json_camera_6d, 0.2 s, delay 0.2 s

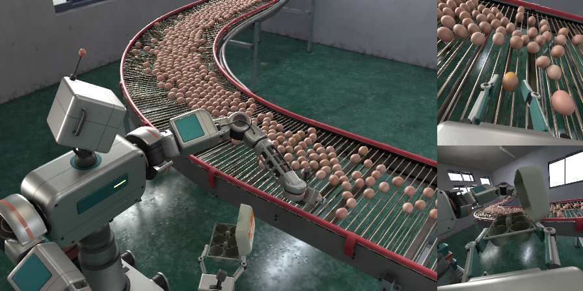R 19 338 1386, 17 -53 83, 99 8 -15, 103. L 419 225 1899, 50 22 84, 77 33 -54, 59. Camera 2061, -2 -84 -53
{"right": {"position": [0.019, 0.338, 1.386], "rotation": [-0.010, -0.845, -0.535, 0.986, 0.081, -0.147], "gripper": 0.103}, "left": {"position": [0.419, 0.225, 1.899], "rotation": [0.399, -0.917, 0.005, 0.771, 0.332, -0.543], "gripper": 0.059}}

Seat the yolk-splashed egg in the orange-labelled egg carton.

{"right": {"position": [0.019, 0.338, 1.386], "rotation": [-0.010, -0.844, -0.536, 0.986, 0.080, -0.146], "gripper": 0.099}, "left": {"position": [0.420, 0.228, 1.902], "rotation": [0.395, -0.919, 0.008, 0.777, 0.329, -0.537], "gripper": 0.038}}
